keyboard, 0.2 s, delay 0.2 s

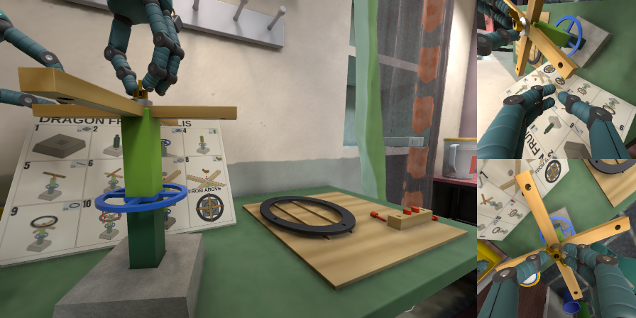R -135 -82 261, -1 100 0, 95 1 -30, 23, tips 0 -21 146, 12 19 146, -12 20 147. L -287 -62 282, 54 74 40, -60 68 -43, 3, tips 0 11 145, 12 -10 146, -12 -9 146. Base. Head -40 6. Camera 231, 0 11 99, 100 0 0

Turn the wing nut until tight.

R> d1 r1 s2 k1 e21 x1
